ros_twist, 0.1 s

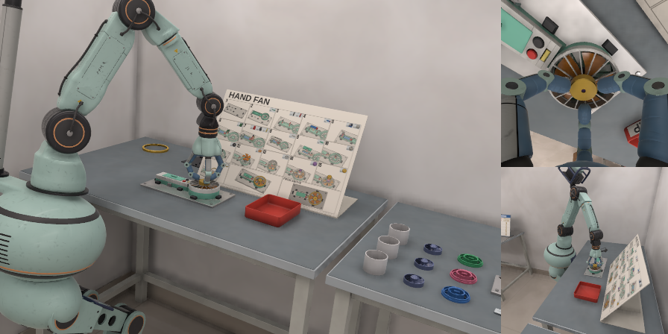R 311 -241 52, -1 -1 -100, 18 -98 1, 37, tips 0 -27 132, 23 13 132, -23 13 132. Base. Camera -1097 -1137 646, 84 44 -30, 49 -87 9

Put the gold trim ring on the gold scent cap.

twist: {linear: {x: -0.001, y: 0.000, z: 0.052}, angular: {x: 0.00, y: 0.00, z: 0.00}}
gripper: {position: 0.038}
thumb: {thumb_x: 0.000, thumb_y: 0.000, thumb_z: 0.000}
index: {index_x: 0.000, index_y: 0.000, index_z: 0.000}
middle: {middle_x: 0.000, middle_y: 0.000, middle_z: 0.000}
cmd_vel: {linear: {x: 0.000, y: 0.000}, angular: {z: 0.00}}
